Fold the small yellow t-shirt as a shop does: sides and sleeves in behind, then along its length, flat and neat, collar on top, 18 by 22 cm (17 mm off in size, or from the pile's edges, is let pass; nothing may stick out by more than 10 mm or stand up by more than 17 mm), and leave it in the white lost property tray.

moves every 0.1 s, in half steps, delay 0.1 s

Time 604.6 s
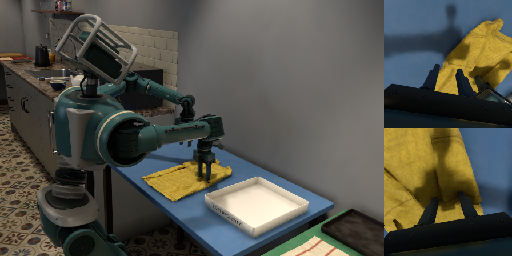C518 R522678599506600493558491419046e521595532 L499650634500600500584500445037e426579648

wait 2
R501500499500500500493
R503500494497500500487
R504500493496500499500
R504500493494500497492
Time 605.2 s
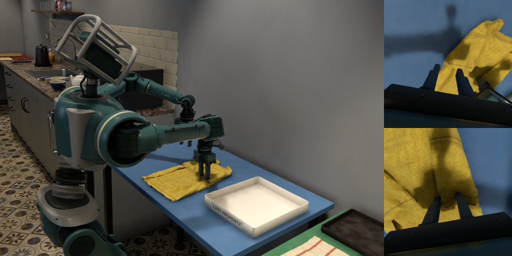C518 R522678598506599492558490419033e521595532 L499650634500600500584500445037e426579648

R506500494494500494500
R506500494494500494493e494490508
R504500493 Le503494497
R504498493497500500494
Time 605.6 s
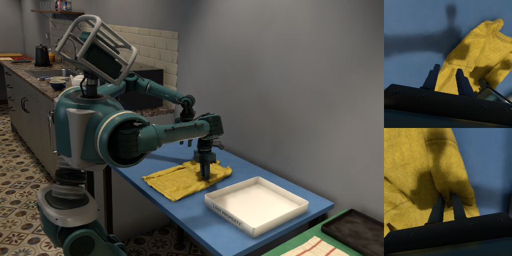C518 R523678597509599488558485420019e520594534 L498651634500600500584500445037e426579648

R506500492
R504502493500500500495
R504500493
R504498493500500500495
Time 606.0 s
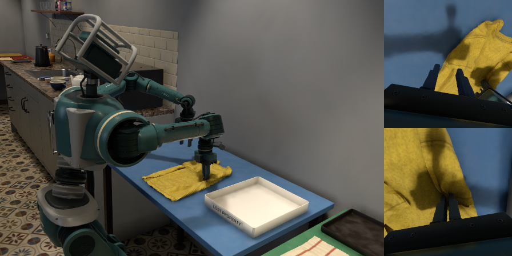C518 R524678595509599488558485420006e520593533 L499651634500600500584500445037e426578647

hold
R503500497
hold
R501500499
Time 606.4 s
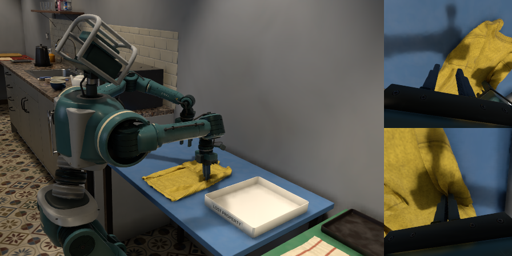C518 R525677594509599487558485420004e521593532 L498651634500600500584500445037e426578647

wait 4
R501494499
R503486500504502501500
R504478499508506503500
R507472496510510504500
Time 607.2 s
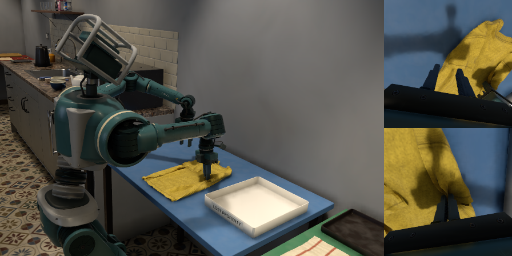C518 R525676594508599488557486419004e521593531 L499651634500600500584500445037e426578647

R510468496508512506500
R510470496507514504500
R510476496506516503500
R510482496506514503500
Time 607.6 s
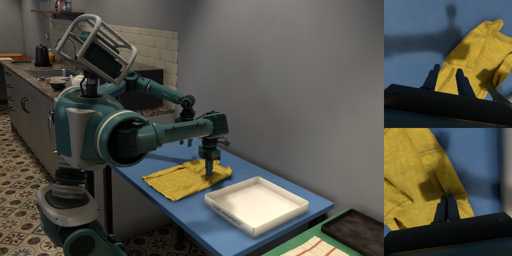C518 R527670593505600494551493414004e524590526 L499651634500600500584500445037e426578647

R507490496504510504500
R506494497503508503500
hold
hold
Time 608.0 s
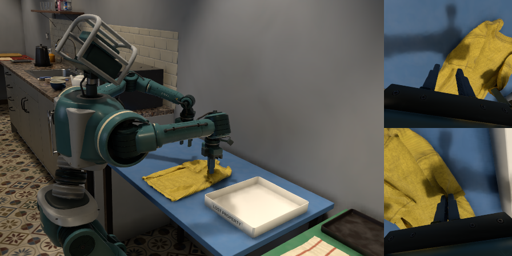C518 R528668592502600497544496410004e525589523 L499651634500600500584500445037e426578647

hold
R503498500501502501500
R504496499501504501500 L501500499
R507492499503508503500
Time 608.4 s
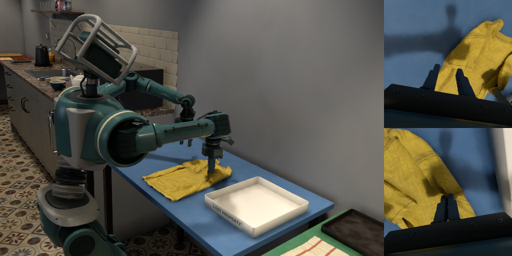C518 R529667592501600498542497409004e525589522 L499651634500600500584500445037e426578647

R509486497504510504500 L503502497
R514482497507514504500 L504504496
R517482495508518506500 L506504494
R518480496508520509500 L507504493
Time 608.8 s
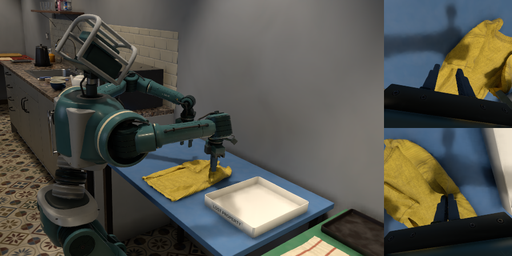C518 R531664592499600501535502406004e526589520 L499651634500600500584500445037e427578647

R520480495508522509500e506494477 L510506493
R521480496508524509500e505490479 L513508490
R524480496510526510500 L514510486
R527480496508528511500 L519512482501502501500
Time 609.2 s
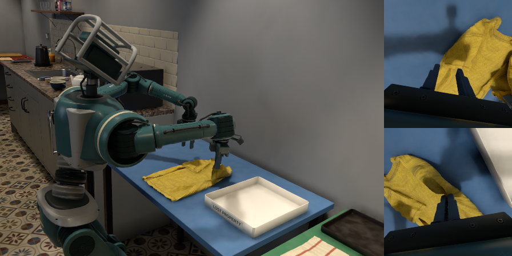C518 R535660591493599508519509402004e527588515 L501652632500600500584500445037e429579646

R527484493506530511500 L523514481
R526488495506532511500 L527518476501502501500
R528488495506532511500 L533520474501502501500
R527490496504532513500 L534522469501504501500
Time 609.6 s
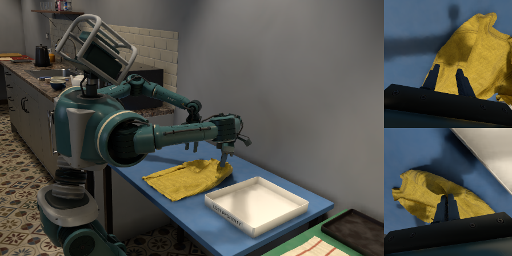C518 R541657590488598515496515401004e528588511 L506656627499600501583501444037e434581642

R527490496503530511500 L534524469501504501500
R524492496504530510500 L527526473501502501500
R521494496504528510500 L523526478503502503500
R520498497503526511500e500500494 L517526480
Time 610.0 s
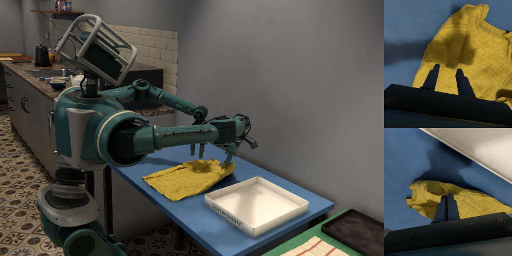C518 R546655589484596521474516405003e529589508 L513661622498600502582503443037e442586635

R517498497501524510500 L513528485501500501500
R516496499500522508500 L510528487501500501500
R513498499500520508500 L509526489501500501500
R513500499501516507500 L507522490501500501500
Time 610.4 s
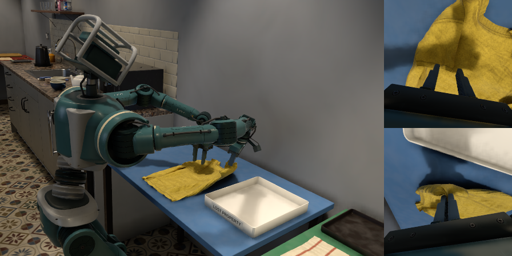C518 R549654589481595525457514411003e529590507 L516666618496600503581505442037e446590630

R510500499501514507500 L504520493
R507498499501510504500 L504514496
R503500500500506503500 L503510497
hold
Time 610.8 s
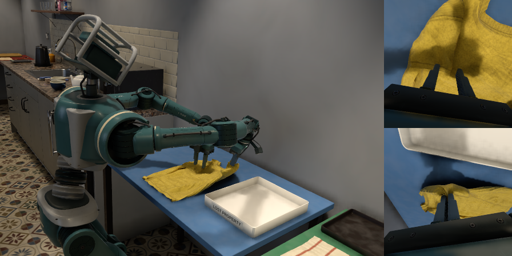C518 R551654588479594527449513415003e529591507 L517670617495600503581506442037e448593628

R500500500
L500500500
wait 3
L500504500
L501508499501500501500
L504514499
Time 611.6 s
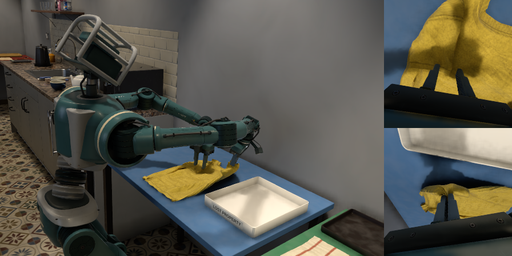C518 R551654588479594527449513415003e529591507 L517671617495600503581506442037e448594627

L504516499
L503520500
L501522499
L501518499
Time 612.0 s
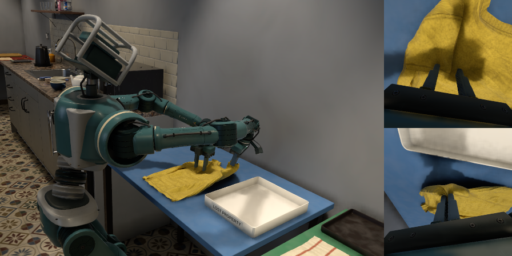C518 R551654588479594527449513415003e529591507 L517674617495600504581507442037e449596626

L500510500
L500506500
hold
hold
